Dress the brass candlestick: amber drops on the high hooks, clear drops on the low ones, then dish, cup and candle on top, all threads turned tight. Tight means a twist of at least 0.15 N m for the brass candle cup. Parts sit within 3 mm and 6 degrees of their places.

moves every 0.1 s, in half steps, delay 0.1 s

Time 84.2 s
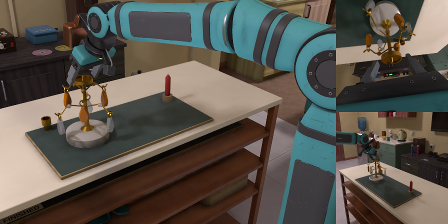C528 R438603490457582537435500424074

R505458493499496498500
R505446493496488495500
R496454495495478491500
R483472504493468485500
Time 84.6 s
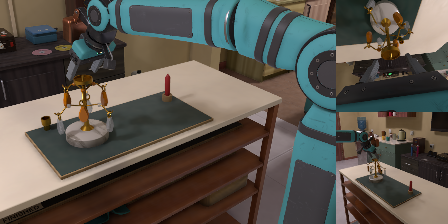C528 R438598489457583536436500423074

R467498510492460481500
R456518517492456479500
R451534517492454479473
R449542514494456481500
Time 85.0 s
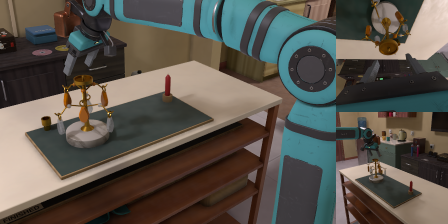C528 R434596490459588524452502412074

R450548510493456481500
R449550507495456481500
R451552505496454480500
R451552502497454480500
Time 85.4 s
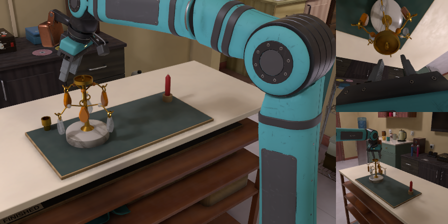C528 R426603492465593512475503403047

R449554501498454480500
R448556502497454478500
R448556503499454478500
R450556505500456478500
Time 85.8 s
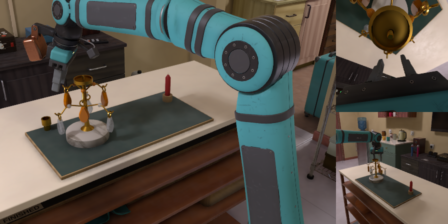C528 R418612493474597503501503400047

R453554508502456480500
R458552512503454482500
R462552515504454482500
R468550518505454483500
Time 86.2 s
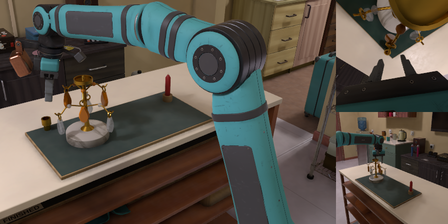C528 R410621494486599498526502404047

R475550517505454485500
R480550516505456487500
R488548510505462489500
R494540506505470491500
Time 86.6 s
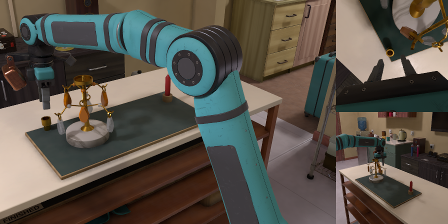C528 R405630497495600498550501413047

R498528503504480493500
R502516501
hold
hold
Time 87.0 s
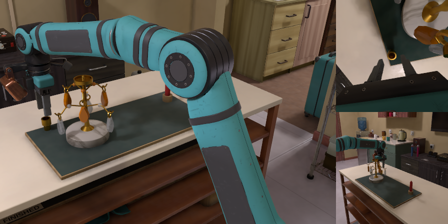C528 R404636498500600500562500421047

hold
R503508500
R502522501
R502536501
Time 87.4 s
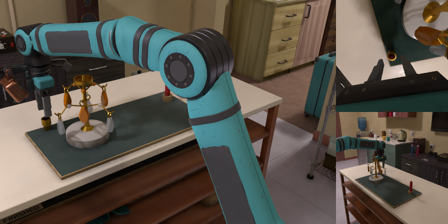C528 R404637498500600500562500421047

R500542500
R501542498498500499500
R502538497
R501526498
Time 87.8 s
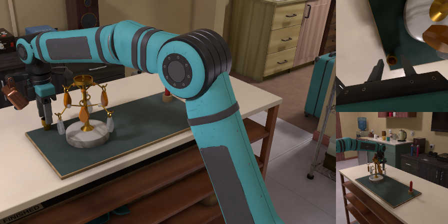C528 R404643498500600500562500421047

hold
hold
R503500500500500500476
hold
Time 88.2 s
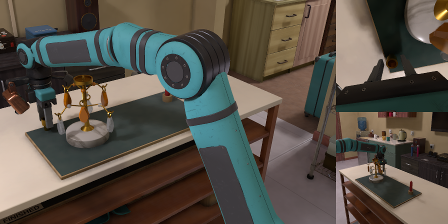C528 R404646498500600500562499421045

hold
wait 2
R501498498502500501494
hold
hold
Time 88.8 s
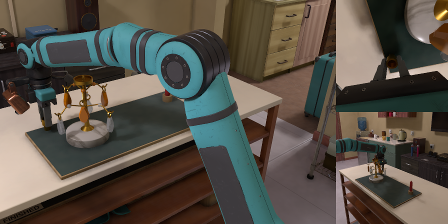C528 R404646498500600500562500421027

hold
R501482498500498500500
R501464498500496500500
R499438492501486498500
R497418482504474498500
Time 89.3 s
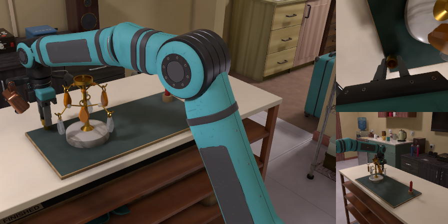C528 R404644498500600500563500422027

R495404468504462498500
R498398458504454498500
R508398455503450500500
R522404459500448503500
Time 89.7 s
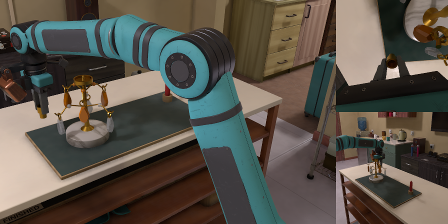C528 R403631494501600502575501434027

R539410468498448504500
R548412475496448505500
R555416483496448505500
R557418489495448504500
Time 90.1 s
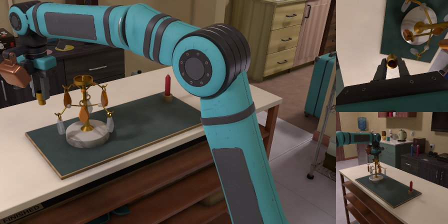C528 R408617489499600502591502458027

R557422492497448503500
R555424496499448502500
R553430499500448502500
R551432501502448502500
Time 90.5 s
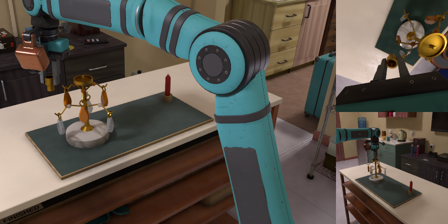C528 R416604487496600499599504486027

R554438502504448502500
R556440502504448500500
R562446503502448498500
R564454504501448496500
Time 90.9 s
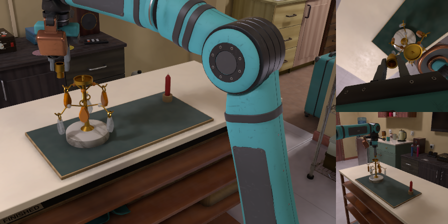C528 R424594488495600499599505515027

R565466505501448496500
R562478502502450494500
R549496502502454494500
R535510501503460495500
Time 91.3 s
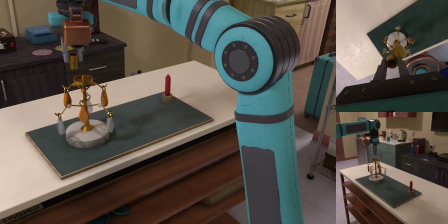C528 R434588488497600499590503543027

R521522500502472497500
R512528500501482498500
R506522499
hold
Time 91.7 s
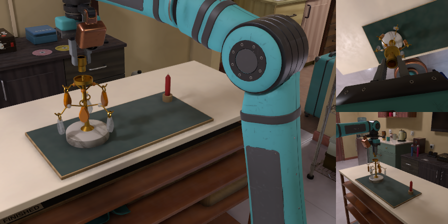C528 R439591489500600500581500559027

hold
hold
hold
R501500498501500498500
R500504497
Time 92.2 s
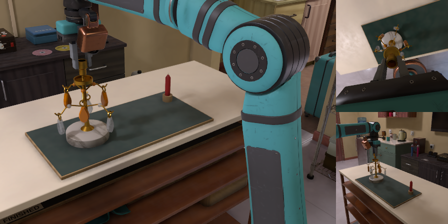C528 R439593489500600500580500560027

R500506497
R501506498
R503506500
R503506500
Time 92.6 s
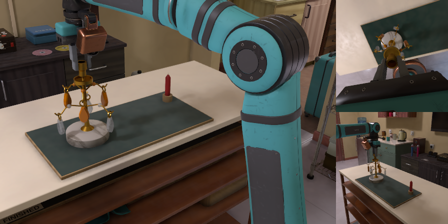C528 R439594489501600500580499560027

R501506498
R501502498
hold
hold
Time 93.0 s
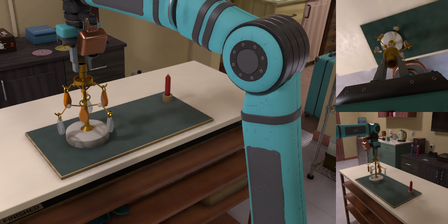C528 R439596489501600500580499560027

R501502498
R501506498
R501510498
R501510498
hold
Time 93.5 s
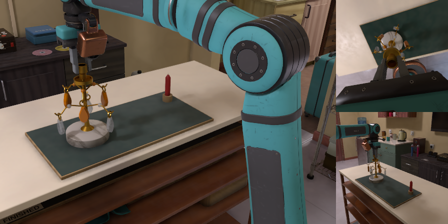C528 R439597489501600500580499560027

hold
hold
R501500498500546500500
R501500498500594500500
R501500498500634500500
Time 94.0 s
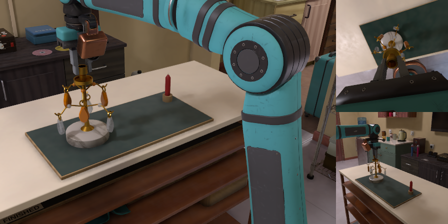C528 R439597489501600500582499557027

R501500498502648501500
R501500498502652501500
R502500498502652500500
R502500500502652500500
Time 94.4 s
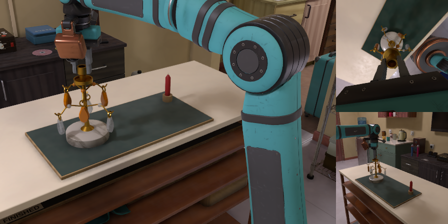C528 R439597489501600500599499486027

R502500499502652499500
R502500499502652499500
R501500499501652499500
R501500498503654499500
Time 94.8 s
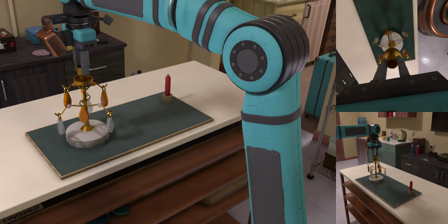C528 R439598489500600500556500417027

R503500499502654501500
R502500498502654500500
R502500500502652500500
R502500500502652500500
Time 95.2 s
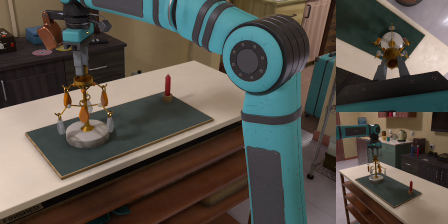C528 R439598489500600500475500403027

R502500499502652499500
R502500499502654499500
R501500498501654498500
R503498499501654498500
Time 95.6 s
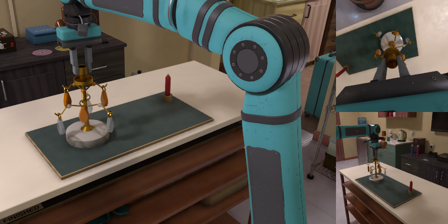C528 R439598489500600500412500453027

R502498499502652499500
R502498498502652498500
R502498498502652498500
R502498499501652497500
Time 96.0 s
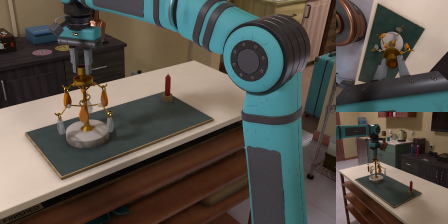C528 R439598489500600500406500535027

R502498499500652500500
R501498499500652500500
R501498498500652500500
R501498498500652500500
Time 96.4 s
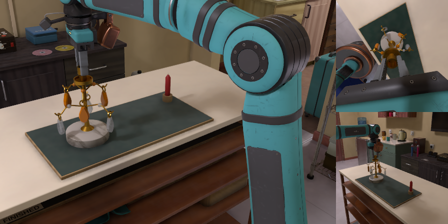C528 R439598489500600500463500593027

R502498498500644500513
R502498498500604500500
R501498498500560500500
hold
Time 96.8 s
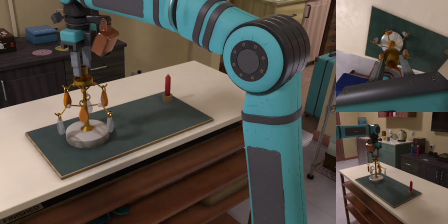C528 R439598489500600500540500592040

R502498499500498500500
R502498499500454500500
R502498499500408500500
R502498499500370500500
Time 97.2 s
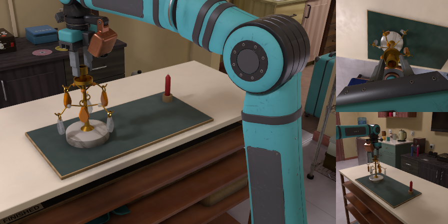C528 R439598489501600500539500592040

R502498499500354500500
R502498500500350500500
R500498498500348500500
R501496498500348500500
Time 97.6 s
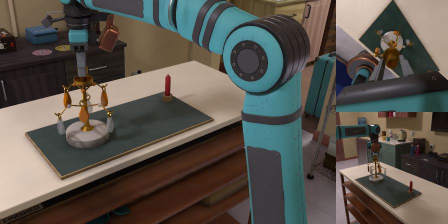C528 R439598489500600500472500596040

R501496498500348500500
R501496498500348500500
R502498499500350500500
R502498499500350500500
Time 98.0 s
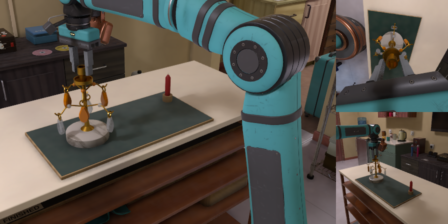C528 R439598489501600500410500543040

R501498498500350500500
R500498498498348500500
R500498498498348500500
R501498498498348499500
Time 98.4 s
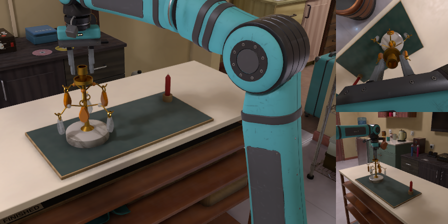C528 R439598489501600500407501462040

R501498498500348500500
R501496499500348500500
R502496499498348501500
R502498499498350501500
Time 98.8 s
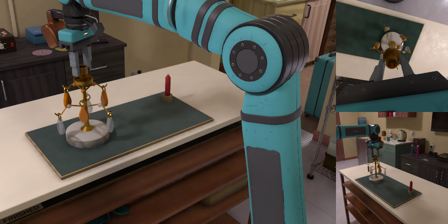C528 R439598489501600500466501406040

R502498498498350500500
R502498498498348500500
R503498497500348500500
R503498499500348500500
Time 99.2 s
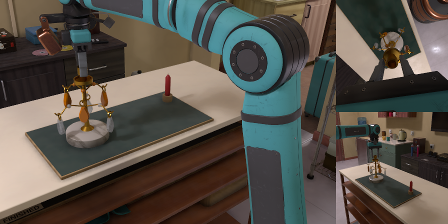C528 R439598489501600500547500412040

R501498498500348500500
R502496499499348498500
R502498499497348499500
R502498500498350499500
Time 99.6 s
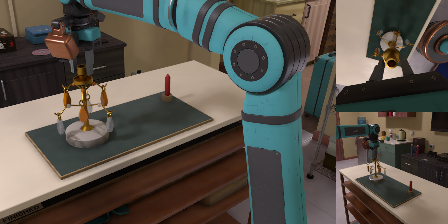C528 R439598489500600501597500476040

R502498498498358500500
R502498498500396500500
R503496499500440500500
hold
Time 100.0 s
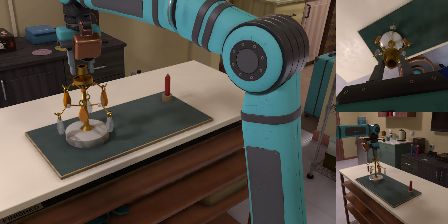C528 R439598489501600500586500551040

R501498498500494500482
hold
hold
hold
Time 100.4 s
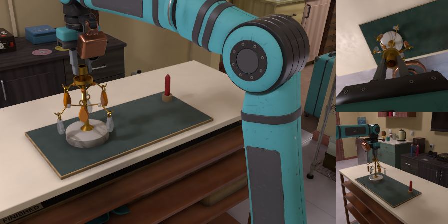C528 R439598489501600500580499560028

hold
R501498498500500500494
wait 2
R501498498500546500500
R501498498502594501500
R501498498502634501500
R501498498502646501500
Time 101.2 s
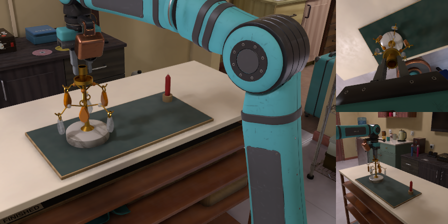C528 R439598489501600500590499544027

R501498498502650501500
R500498498502650500500
R502498498502652500500
R501498497502652499500
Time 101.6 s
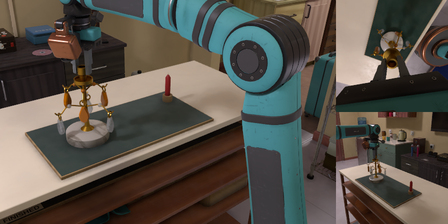C528 R439598489500600500594499465027

R502498499502652499500
R501498499501652499500
R501498498503652499500
R501498498503652499500
